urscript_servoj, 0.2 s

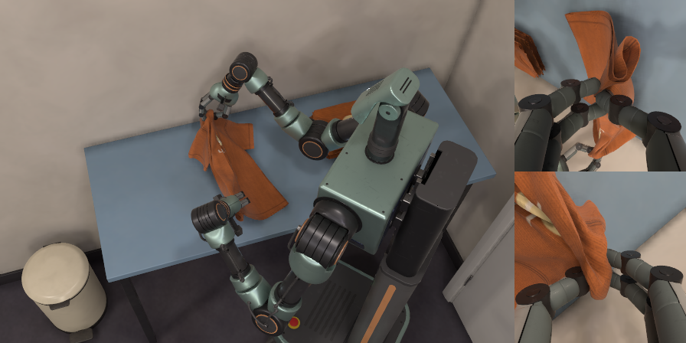R joints 35 -10 94 10 -105 -14, 631 -99 152, 37 34 -87, 83 30 47, 0, tips 0 -7 143, 12 9 146, -12 8 146. L joints 5 19 133 67 -109 -83, 381 121 151, 8 -67 -74, 57 64 -52, 0, tips 0 4 143, 12 -8 145, -12 1 143. Torso joints 671. Base. Camera -104 828 1616, 28 -47 -84, -85 -52 1
servoj([0.6169, -0.1829, 1.6364, 0.1683, -1.8306, -0.2476]) # right
rq_move(255) # right
set_thumb([0.000, -0.007, 0.143]) # right
set_index([0.012, 0.009, 0.146]) # right
set_middle([-0.012, 0.008, 0.146]) # right
servoj([0.0828, 0.3257, 2.3265, 1.1685, -1.8959, -1.4412]) # left
rq_move(255) # left
set_thumb([0.000, 0.004, 0.143]) # left
set_index([0.012, -0.008, 0.145]) # left
set_middle([-0.012, 0.001, 0.143]) # left
set_torso([0.671])
set_base([0.000, 0.000, 0.0000])

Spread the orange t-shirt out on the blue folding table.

servoj([0.6280, -0.1995, 1.5771, 0.1521, -1.7812, -0.1522]) # right
set_thumb([0.000, 0.010, 0.134]) # right
set_index([0.012, -0.008, 0.138]) # right
set_middle([-0.012, -0.009, 0.138]) # right
servoj([0.0873, 0.3653, 2.2817, 1.1578, -1.8644, -1.4950]) # left
set_thumb([0.000, -0.012, 0.133]) # left
set_index([0.012, 0.010, 0.137]) # left
set_middle([-0.012, 0.009, 0.138]) # left
set_base([0.000, 0.000, -0.0002])
